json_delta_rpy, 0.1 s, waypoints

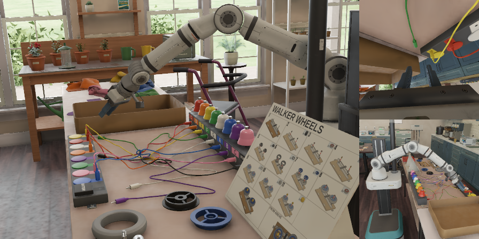R 397 764 911, 41 57 -71, -77 63 6, 34. Base. Camera -1252 827 1302, 95 -20 -26, -22 -97 -4

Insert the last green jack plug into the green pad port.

{"arm": {"position": {"x": 2.0, "y": -0.4, "z": 0.0}, "rotation": {"roll": -2.0, "pitch": -3.4, "yaw": 2.6}}}
